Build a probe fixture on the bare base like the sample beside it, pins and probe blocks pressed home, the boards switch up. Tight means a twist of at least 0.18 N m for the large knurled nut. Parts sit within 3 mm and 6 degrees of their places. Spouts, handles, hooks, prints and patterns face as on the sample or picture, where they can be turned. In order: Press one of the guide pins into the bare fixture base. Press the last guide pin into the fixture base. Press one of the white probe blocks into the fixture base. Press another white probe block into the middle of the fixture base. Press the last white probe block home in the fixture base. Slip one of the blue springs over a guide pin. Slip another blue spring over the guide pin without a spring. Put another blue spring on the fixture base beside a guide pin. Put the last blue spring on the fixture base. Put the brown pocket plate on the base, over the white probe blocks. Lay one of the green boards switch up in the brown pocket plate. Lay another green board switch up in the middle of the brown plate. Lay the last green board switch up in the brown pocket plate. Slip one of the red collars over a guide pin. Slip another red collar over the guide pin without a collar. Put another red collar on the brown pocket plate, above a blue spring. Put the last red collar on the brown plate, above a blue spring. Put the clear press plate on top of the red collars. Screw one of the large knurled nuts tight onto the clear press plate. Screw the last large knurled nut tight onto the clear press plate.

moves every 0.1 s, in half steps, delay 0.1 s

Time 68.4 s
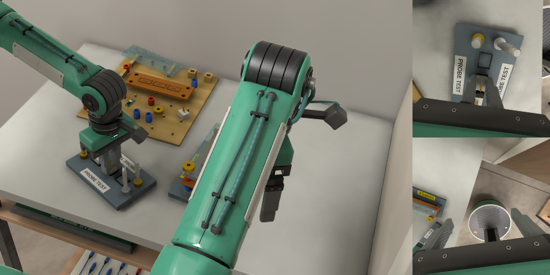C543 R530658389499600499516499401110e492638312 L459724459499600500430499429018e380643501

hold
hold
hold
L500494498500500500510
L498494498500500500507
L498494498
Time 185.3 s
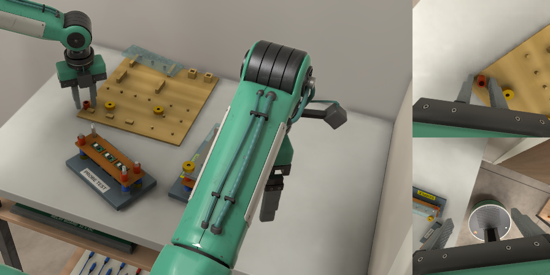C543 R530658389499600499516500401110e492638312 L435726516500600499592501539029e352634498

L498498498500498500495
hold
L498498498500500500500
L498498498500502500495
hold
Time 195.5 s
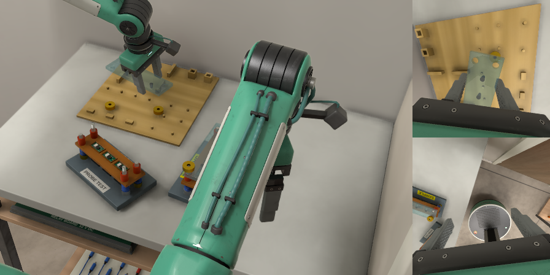C543 R530658389499600499516499401110e492638312 L476711519513598516442520421054e385617519

L480474373500508500500
L480474373498506500500
L478476375498506500500
L478476375500506500500
L480476375500508500500
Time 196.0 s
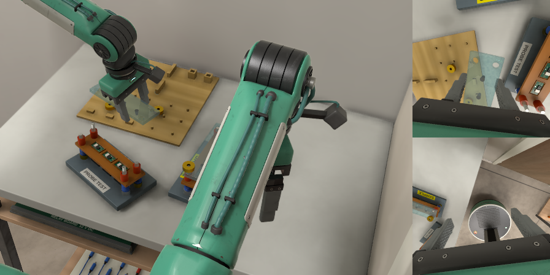C543 R530658388499600499516500401110e492638312 L470705485514598515437520425054e383620517

L480476375500508500500
L481480383500506500500
L482488397500506502500
L488506435
L494522470
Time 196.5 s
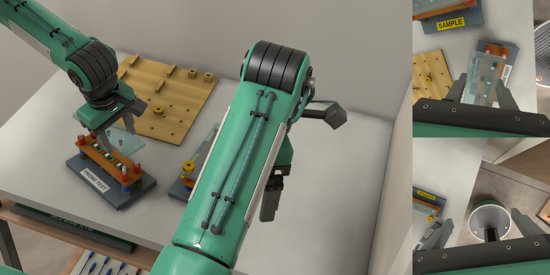C543 R530658388499600499516500401110e492638312 L465701456514598514432520429054e386635508

L497520490
hold
L498498498
hold
L498498498
L498504498500502500500
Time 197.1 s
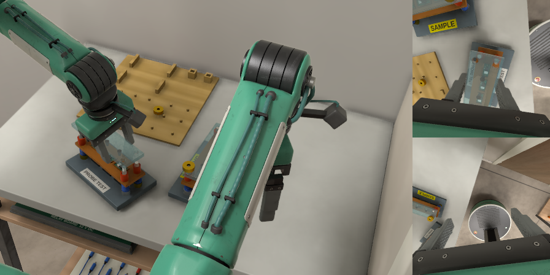C543 R530658389499600499516499401110e492638312 L465704454514598514432520429054e386639506

L498512498
L498514498
L498514498502500500500
L500512498
L500512496
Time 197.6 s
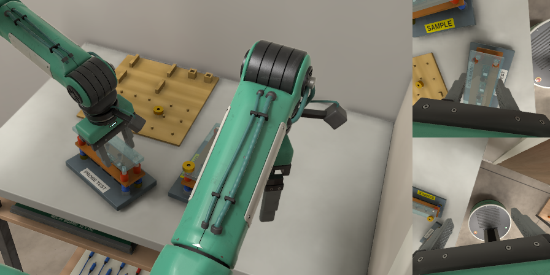C543 R530658389499600499516500401110e492638312 L465708454514598514431520430054e386639505

L498514496
L498514498
hold
L498500498
hold
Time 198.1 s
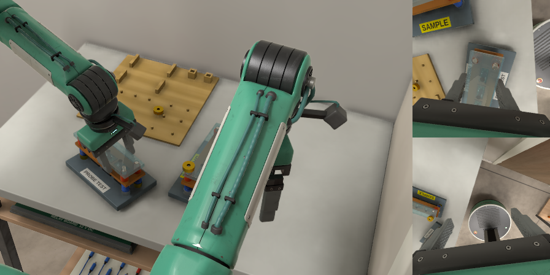C543 R530658389499600499516500401110e492638312 L465711454514598514431520430054e386641504

hold
hold
L498498498500500500517
hold
hold
hold
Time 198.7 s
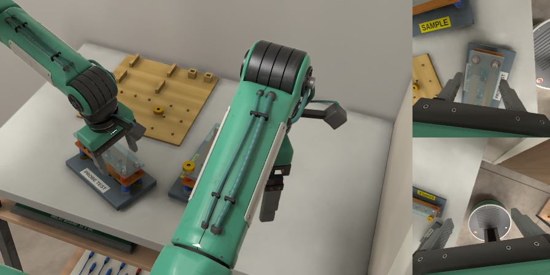C543 R530658389499600499516500401110e492638312 L465711454514598514431520430071e386641504

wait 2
L498474498
L500452504500500500467
L508446532496500502500
L518456563494500504500
L526482593494500506500
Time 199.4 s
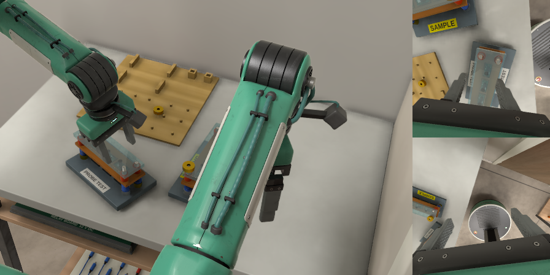C543 R530658388499600499516500401110e492638312 L466704457514598513431519430046e386637507

L531508610492500508500
L533520616492500508500
L533520616492500506500
L531520616492500506500
L531522616492500508500
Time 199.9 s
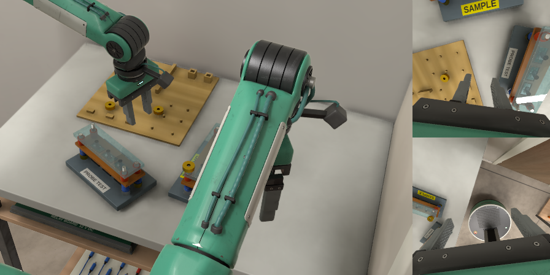C543 R530658389499600499516500401110e492638312 L473705482507600507430510429038e388624516

L529528608492500508500
L524534593492500506500
L516540561
L506540530500500502500
L500524508
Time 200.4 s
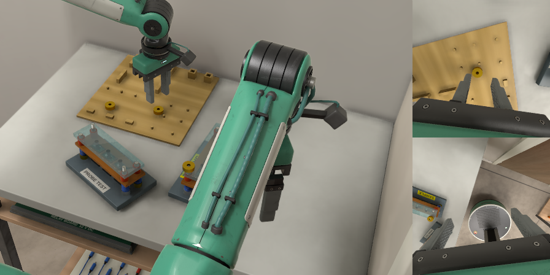C543 R530658389499600499516499401110e492638312 L482714512500600499430499429038e394625515

hold
hold
hold
L496512500
L494524502
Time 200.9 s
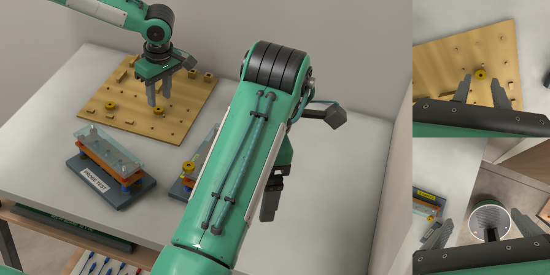C543 R530658388499600499516500401110e492638312 L482718513499600499430499429038e396627514

L494532500
L496532498
L498526496
L498516498
L498508498
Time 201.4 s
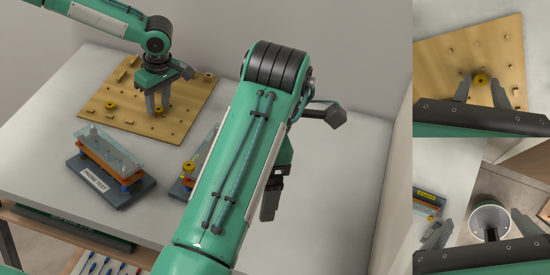C543 R530658389499600499516500401110e492638312 L481725514499600499430499429038e397631511

hold
hold
L498496498500500500462
hold
hold
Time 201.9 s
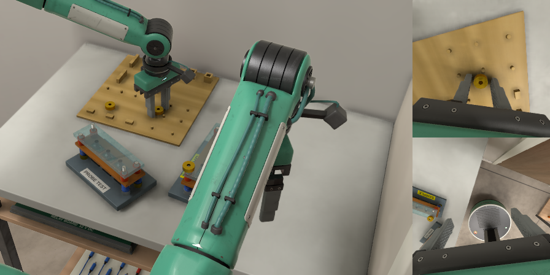C543 R530658389499600499516500401110e492638312 L481727514499600499430499429026e397632511

hold
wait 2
L500474494500494500500
L497452486500488500500
L492452468500474500500
L489464449500458500500
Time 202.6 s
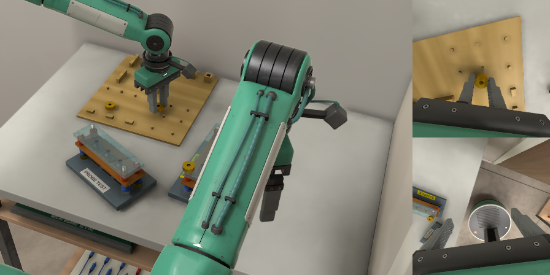C543 R530658389499600499516500401110e492638312 L481722512499600499433499426025e396630512

L488470431500444500500
L487470423500436500500
L485470415500432500500
L483468411500430500500
L483468409498430500500
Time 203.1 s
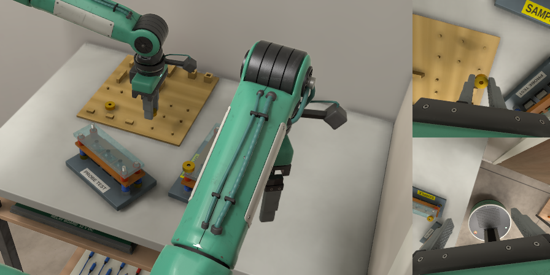C543 R530658388499600499516500401110e492638312 L478714495500600500478500402025e390631511

L483468409498430500500e486544467
L482470407500430500500
L482470407500430500500
L483470411500430500500
L485470411500430498500
